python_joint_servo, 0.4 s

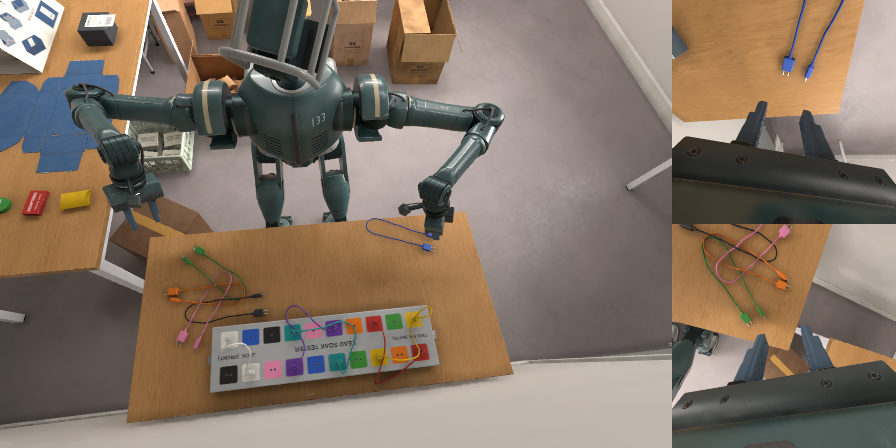R joints 75 101 -47 135 -86 95 0, 317 -400 262, 36 -14 -92, 51 -80 32, 43. L joints 87 81 -82 127 -105 103 -68, 364 396 160, 12 32 -94, -93 37 1, 42. Torso joints 308. Base. Camera 710 18 1045, -40 8 -91, 10 99 4
right.servo_j([1.302, 1.765, -0.815, 2.361, -1.509, 1.658, 0.005])
right.gripper.move(0.043)
left.servo_j([1.522, 1.409, -1.433, 2.216, -1.839, 1.795, -1.192])
left.gripper.move(0.042)
torso.move(0.308)
base.move(0.000, 0.000, 0.000)

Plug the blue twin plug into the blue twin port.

right.servo_j([1.302, 1.765, -0.815, 2.361, -1.509, 1.659, 0.005])
left.servo_j([1.472, 1.414, -1.461, 2.220, -1.889, 1.739, -1.176])
